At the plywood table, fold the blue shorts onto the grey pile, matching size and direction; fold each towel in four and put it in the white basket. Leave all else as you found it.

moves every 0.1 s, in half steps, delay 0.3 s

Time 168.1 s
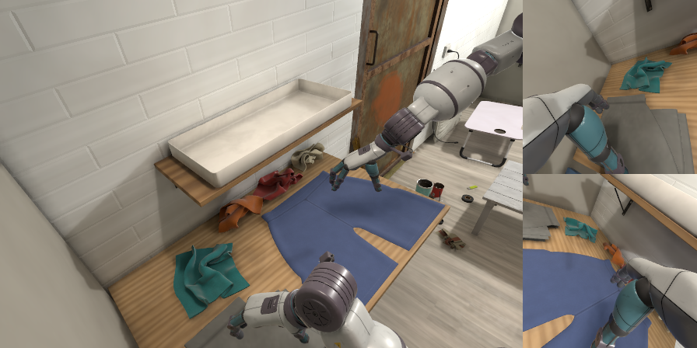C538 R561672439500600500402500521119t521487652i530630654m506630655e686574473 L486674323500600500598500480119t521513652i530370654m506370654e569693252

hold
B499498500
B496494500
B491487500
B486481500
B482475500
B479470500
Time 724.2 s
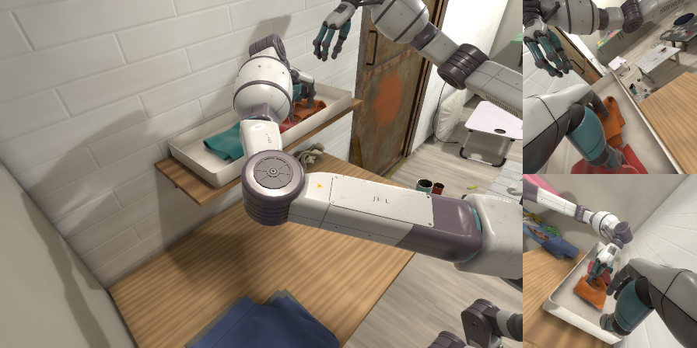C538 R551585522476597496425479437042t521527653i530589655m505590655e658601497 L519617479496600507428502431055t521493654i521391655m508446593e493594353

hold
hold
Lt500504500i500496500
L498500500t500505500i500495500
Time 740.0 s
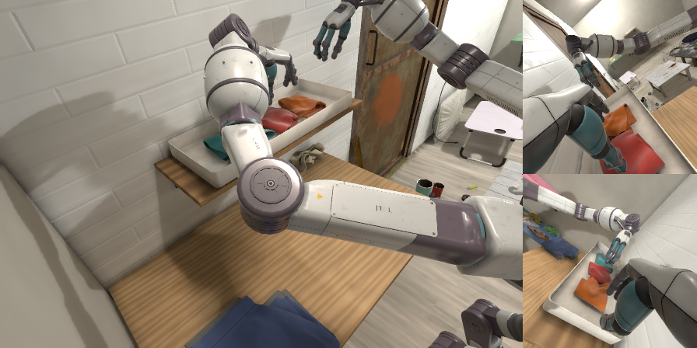C538 R551585522476597496425479437042t521527653i530589655m505590655e658601497 L504594471510598519429521433101t522505654i526377655m505391654e492593346

hold
R524502484498502500500i500501500 L521492488500498498500t500492502i500506501m500503500
R547502469498506502500t500499500m500501500 L544486478502496498500t500488502i500510501m500506500
R562502462498506502500t500498500i500502500 L559482472502494498500t500486501i500512501m500509500e496492461
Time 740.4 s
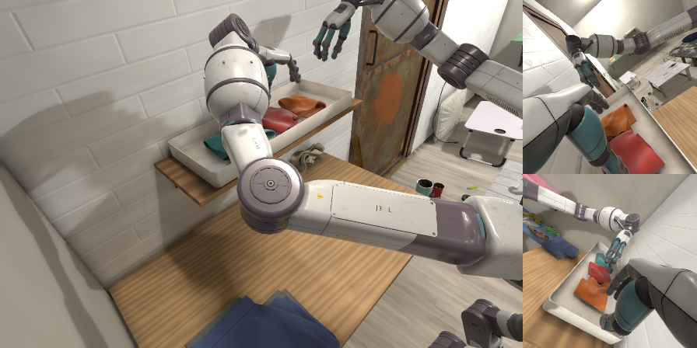C538 R551585522476597496425479437042t521527653i530589655m505590655e658601497 L504594471510598519429521433119t522513652i530370653m506370654e492593346

R564498460496506502500i500501500 L561480470502494498500t500488500i500511500m500510500
R562500460494506499500i500501500m500502500e567530517 L557482470502494496500t500490500i500510500m500511500
R558504460494506499500i500501500e569526515 L555486470502494496500t500490500i500510500m500511500
R561504458496506500500t501498500i500502500m500502500 L557484472503496494500t500489500i500510500m500511500
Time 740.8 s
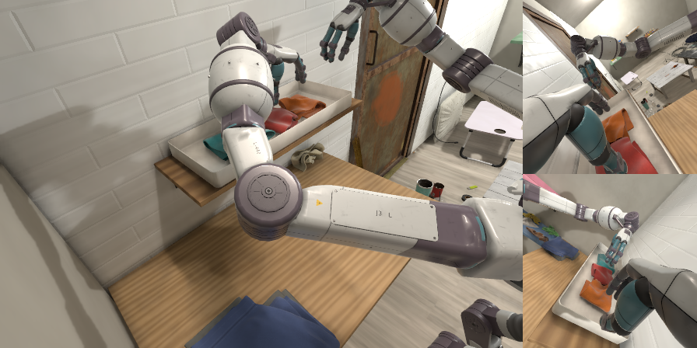C538 R558586517476597496423479439044t521526653i530590655m505590655e667607500 L511592468510597521431522431103t522502654i530381655m506376654e492593341

R563506458496508502500i500501500 L559486470503494494500t500490500i500511500m500511500
R565514458494510501500t500498500i500502500m500502500 L561504472502490496500t500497500i500505500m500511500
R560528460494514501500i500501500m500501500 L561524472502486496500t500497500i500505500m500505500e499504454
R556540462494518501500t500498500i500502500m500502500 L561538474503484494500t500498500m500505500
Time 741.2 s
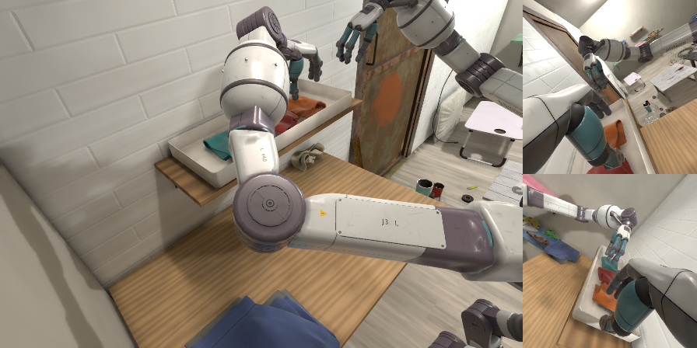C538 R571586508476597495421477444047t521525653i530592655m505592655e681613504 L523589462511597523434524429077t522489653i530394655m506390654e491592333

R552550461494520501500 L561540474503484492500i500503500m500501500
R553558459494522501500t500498500i500502500 L563542474503482494500t500488499i500509499m500504499
R552558461494522501500i500501500 L561542474503482494500t500499500i501500500m500501500
R546564469494524501500i500501500m501501500e590538485 L550552479501482494500i500498500e500508462
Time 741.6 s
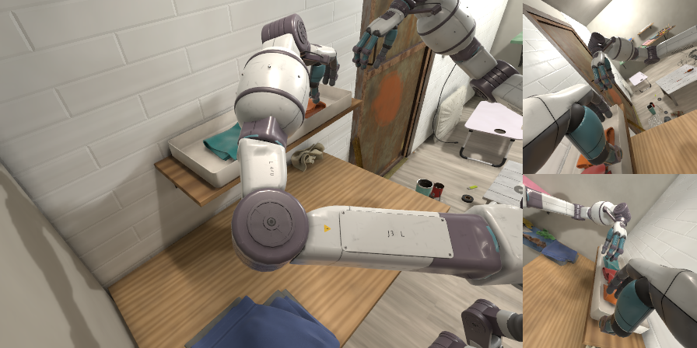C538 R583591500474596496415475453050t521523653i530594655m505594655e698622505 L536592456511596525442527423063t522484653i530401654m506399654e491593324

R531574475494524501500t500499500e582536482 L534564483500482496500e500512464
R516584486496524502500m500501500e571540479 L517576490500480498500e504516464
R505590492496522502500e556540480 L507582493500480498500
R501592494496522502500 L504584496500480496500
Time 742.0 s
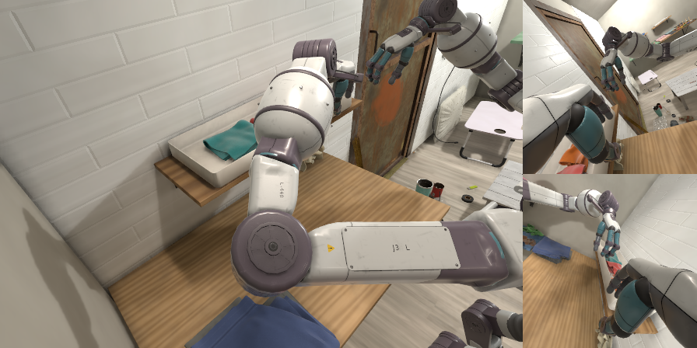C538 R593603493472596497409472469053t521521653i530595655m505595655e716631502 L548602451511595528454530417057t522480653i530403654m506401654e491596315

R501592494496524502500 L504586496500482498500
R503590492496524502500 L507584495498482498500
R503590492498524504500 L507582493498480498500
R503590492498524504500 L505582494500480500500e501516490
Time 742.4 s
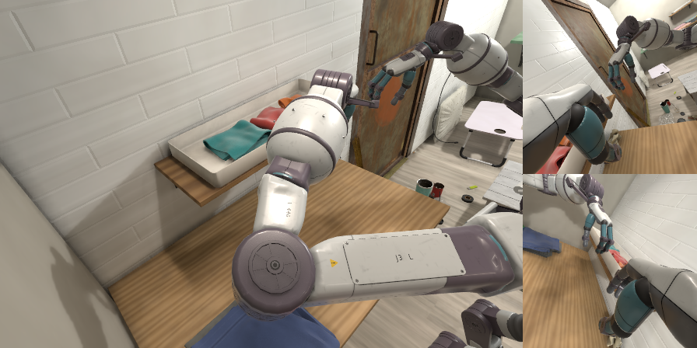C538 R595624490471596499405471488055t521521653i530595655m506596655e732641497 L551620450509595530469531410060t522482653i530402654m506401654e491602308

R501588494498524502500 L505582494500480500500
R490580499498524502500 L500580496500480498500
R476572503498526502500 L494578497498480498500
R467568507498528502500e485536494 L486574501498480498500
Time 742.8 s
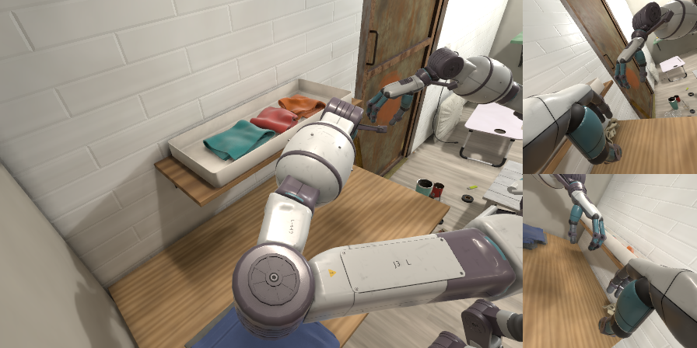C538 R596641489469595502405469504055t521521653i530595655m506596655e739647493 L552636448506595530481531407060t522482653i530402654m506401654e491605306

R465566508500528502500 L479572504498478498500
R467562509500526504500 L480570502498478498500
R467560507500526504500 L482568502498478496500e499522508
R469558507500526502500 L482566502498478496500e499520510
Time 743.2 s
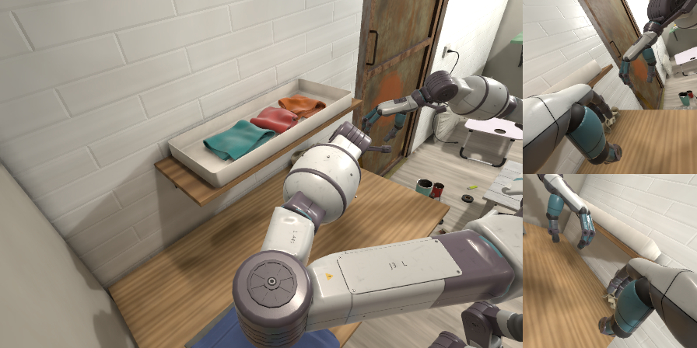C538 R591658490469595506408468525055t521521653i530595655m506596655e738657490 L550654448503595530497530405060t522482653i530402654m506401654e491612306

R469558507500526502500 L482564502498480498500e499518514
R469558509500524502500 L482566502498480498500
R469556509500524502500 L480562502498480498500
R469554509502524502500 L482560502498480498500
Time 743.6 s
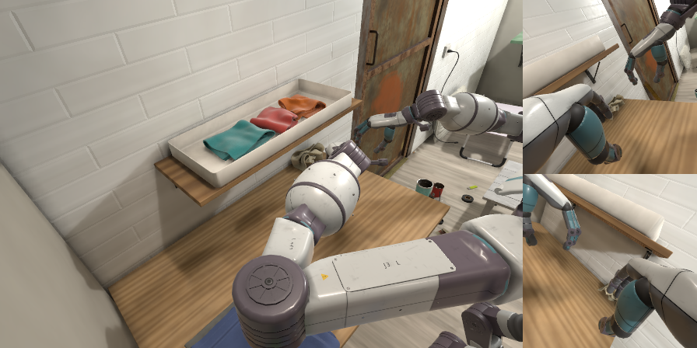C538 R585669492469594510414467539055t521521653i530595655m506596655e733664488 L547666448501596530511529405060t522482653i530402654m506401654e491615307

R471552507502524502500 L484556502500482498500
R481532504 L490536501500488500500
R492512501500506500500
R500500502
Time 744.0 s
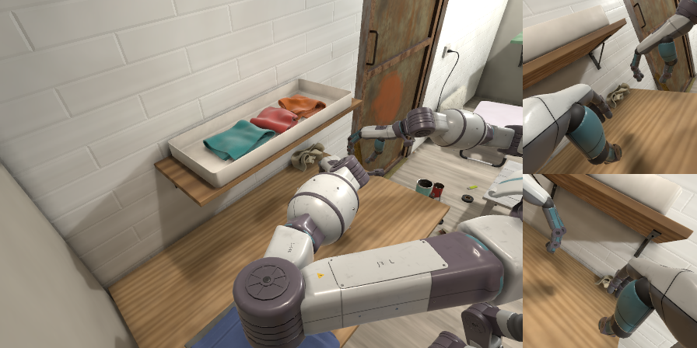C538 R579681494469594515423466554055t521521653i530595655m506596655e725676485 L543679449499596528525527407060t522482653i530402654m506401654e490620310

L500498500500500500500
hold
hold
hold
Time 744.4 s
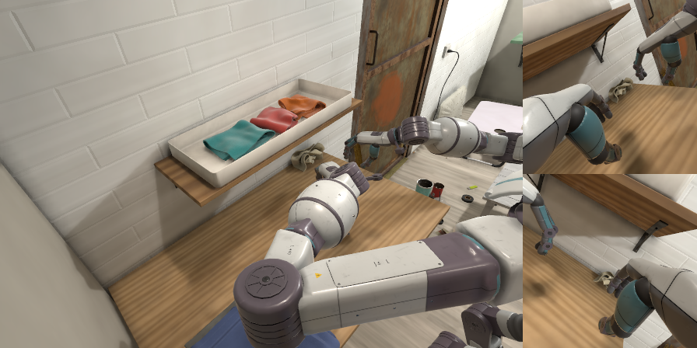C538 R576685494470594517427466559055t521521653i530595655m506596655e721680483 L541684449498596528530527409060t522482653i530402654m506401654e490623311

Le502520496
Le503532492
Le503530492
Le504530496
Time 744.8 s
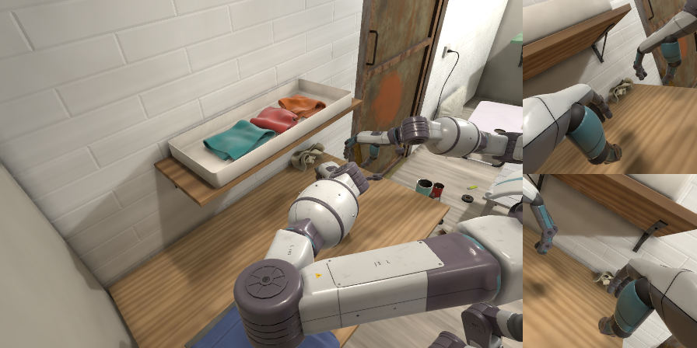C538 R576685494470594517427466559055t521521653i530595655m506596655e721680483 L541684449498596528530527409060t522482653i530402654m506401654e490623311

R500500500 Le504530496
Le504528496
Le505530494
Le507534495
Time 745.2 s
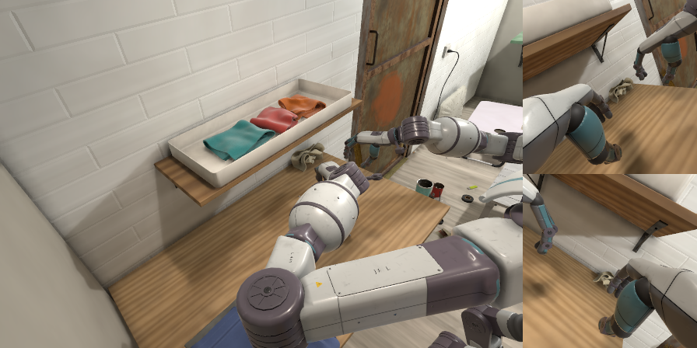C538 R576685494470594517427466559055t521521653i530595655m506596655e721680483 L541683449498596528530527409060t522482653i530402654m506401654e491629309

Le506532497
Le506530497
Le507532495
Le508532497
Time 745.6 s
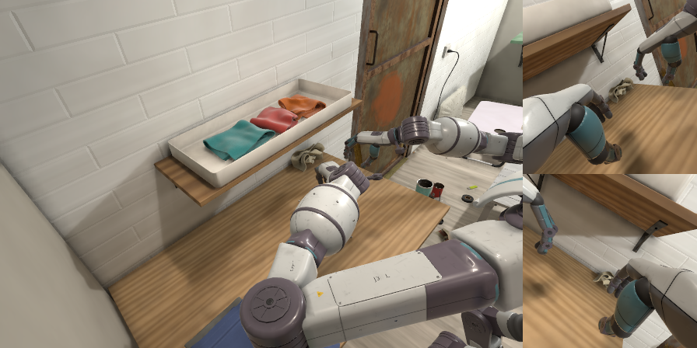C538 R576685494470594517427466559055t521521653i530595655m506596655e721680483 L541683449498596528530527409060t522482653i530402654m506401654e492635308

Le508534497
Le508534499
Le510538499
Le510536499
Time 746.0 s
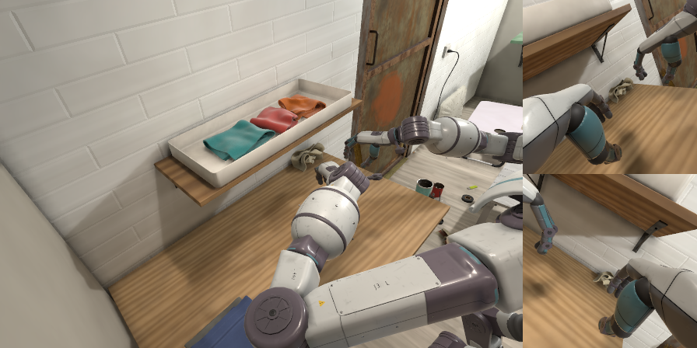C538 R576685494470594517427466559055t521521653i530595655m506596655e721680483 L541683449499596528530527409060t522482653i530402654m506401654e493641308

Le510530499
hold
hold
hold
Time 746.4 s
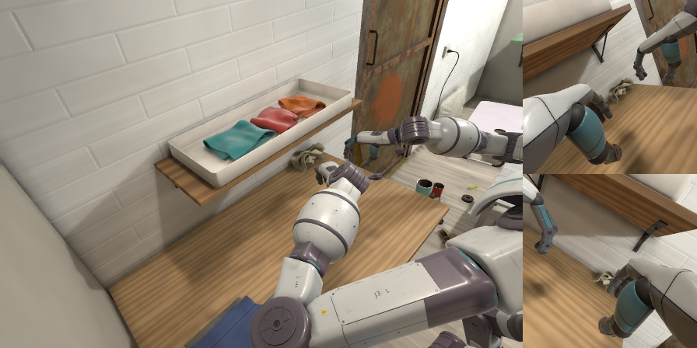C538 R576685494470594517427466559055t521521653i530595655m506596655e721680483 L541683449499596528530527409060t522482653i530402654m506401654e495649307

L494510519502504502500t500497500i500503500m500503500
L490520539504508504500t500496500i500502500m500501500
L489526549506508505500t501485498i500509499m500504499
L489524551506508505500t500498500i500502500m499502500
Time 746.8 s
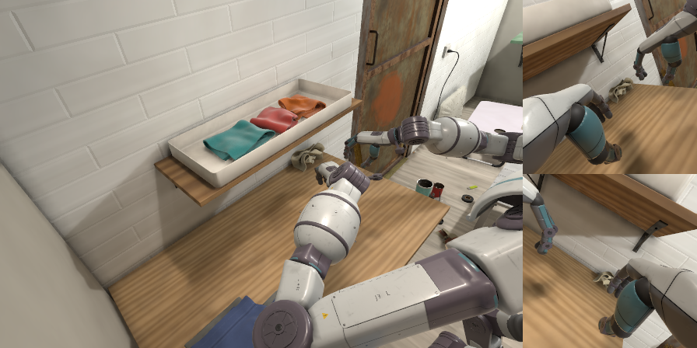C538 R576685494470594517427466559055t521521653i530595655m506596655e721680483 L541684449498596528530527409060t522482653i530402654m506401654e496651308

L487524551505510507500t500498500i500504500m499504500
L488524553505510507500t499499501i500504501m500505501
L488528557507510507500t499497500i500508500m500508500
L486530559508510505500t500496500i500505500m500510500
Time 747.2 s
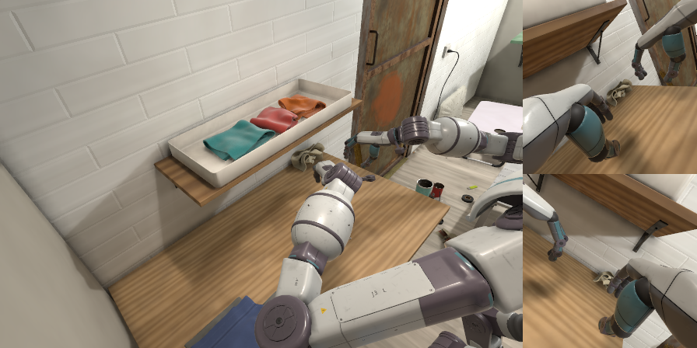C538 R576685494470594517427466559055t521521653i530595655m506596655e721680483 L539689460497595531523531408047t522474653i530408654m506405654e497657315

L484528561506510505500t500496500i500505500m500510500e504518541
L483522565504508504500t500495500i500504500m500505500e503514547
L483516569502506502500t500492500i500504500m500505500e503510553
L483512569498504500500t500495500i500505500m500505500
